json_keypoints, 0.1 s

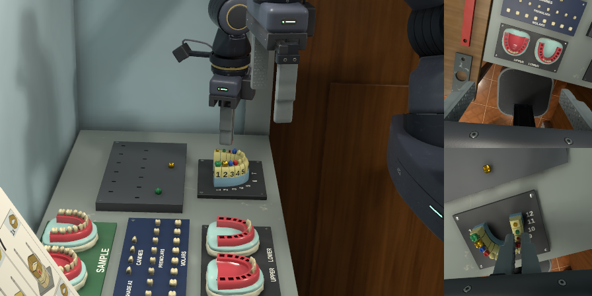R 430 -250 73, 0 0 -100, -38 -93 0, 7. L 452 96 275, 0 0 -100, 0 -100 0, 110. Base. Camera 686 934 580, -19 -90 -40, -98 19 4
{"right": {"points": [429.9, -250.5, 193.4, 435.1, -237.7, 73.4, 424.8, -263.0, 73.4]}, "left": {"points": [451.8, 95.5, 394.8, 451.5, 30.6, 274.7, 451.5, 160.6, 274.8]}, "base": [0.0, 0.0, 0.000]}

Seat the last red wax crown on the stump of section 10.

{"right": {"points": [430.0, -250.5, 191.1, 435.3, -237.7, 71.2, 425.0, -263.0, 71.1]}, "left": {"points": [451.4, 95.6, 394.9, 451.2, 30.6, 274.9, 451.2, 160.6, 275.0]}, "base": [-0.2, 0.0, 0.000]}
